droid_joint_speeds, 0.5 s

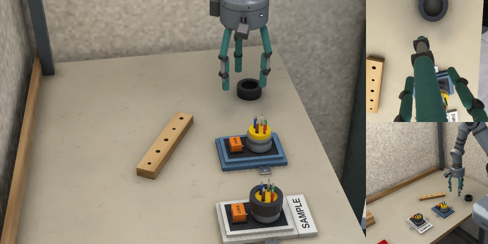R joints 35 -46 27 136 -4 19 65, 449 -40 964, 1 0 -100, -86 -51 -1, 78. Torso joints 854. Camera 674 1090 1677, -6 -81 -59, -99 11 -4

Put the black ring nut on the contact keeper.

[0.49, -0.12, 0.29, 0.07, 0.08, -0.41, -1.10, 0.39, 0.002]
